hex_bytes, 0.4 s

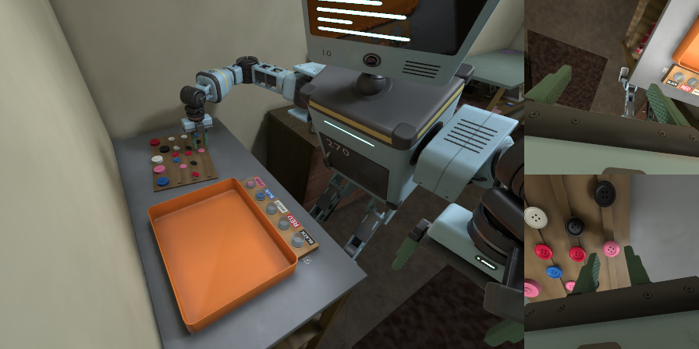R -247 579 870, -1 100 0, 87 0 49, 37. L 253 329 144, 0 100 -1, -62 1 78, 110. Base. Camera 628, 2 65 76, 100 -3 0

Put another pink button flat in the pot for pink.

8047ED8E2800800800AAD800800800800800800000800800800
